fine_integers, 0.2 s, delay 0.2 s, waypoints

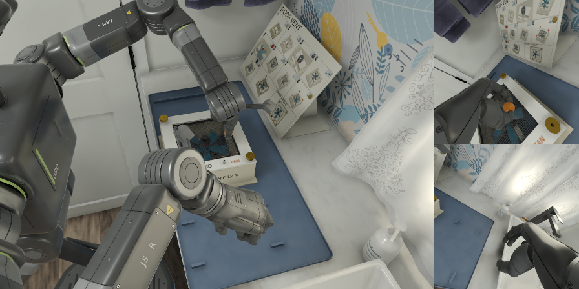R 437 -227 266, 0 0 -100, 100 0 0, 38, tips 16 20 125, 24 74 125, 6 73 125, -10 40 66, -21 40 59. L 479 147 142, 0 0 -100, -13 -99 0, 14, tips 14 -31 124, 24 -59 125, 6 -60 124, -10 -43 56, -22 -42 51. Base. Camera 354 -525 822, 9 67 -74, 99 -12 2
43731,-22723,26597,22181,22226,-79,3846,1561,1994,12454,2351,7356,12509,622,7325,12527,-985,4025,6616,-2102,3952,5914,47900,14685,14222,-31303,2113,-61,1420,1423,-3070,12403,2357,-5942,12497,567,-6039,12444,-1004,-4344,5577,-2175,-4172,5110,0,0,0

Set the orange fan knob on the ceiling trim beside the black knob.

43732,-22723,26579,22180,22226,-69,3894,1618,1935,12458,2397,7423,12557,619,7341,12522,-988,4026,6631,-2156,3953,5842,45780,6987,13724,-31252,3173,-5,0,1473,-3916,12193,2277,-5462,12320,563,-5608,12256,-997,-4307,5565,-2136,-4170,5110,1,1,-8
